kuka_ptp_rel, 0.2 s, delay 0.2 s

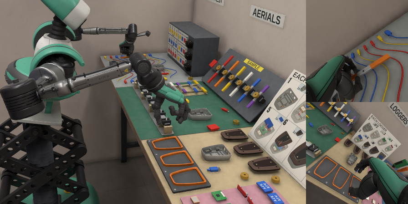R joints 92 117 -61 114 103 -67 -1, 397 -502 173, 0 0 -100, 100 2 0, 51, tips 16 14 124, 24 79 125, 6 80 125, -10 40 66, -21 39 60. L joints 85 75 -71 87 49 -102 104, 509 565 28, 0 0 -100, 12 -99 0, 2, tips 18 -34 106, 19 -57 108, 6 -45 62, -10 -43 56, -22 -42 51. Torso joints 156. Base. Camera 64 -1384 670, 27 86 -42, 96 -28 4

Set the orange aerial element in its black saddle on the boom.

R: PTP_REL {A1 -0.02, A2 -0.05, A3 -0.04, A4 -0.09, A5 0.00, A6 0.02, A7 -0.04}
R: GRIP(50.6)
L: PTP_REL {A1 -0.52, A2 2.51, A3 0.95, A4 8.11, A5 0.70, A6 3.48, A7 -5.65}
L: GRIP(0.0)
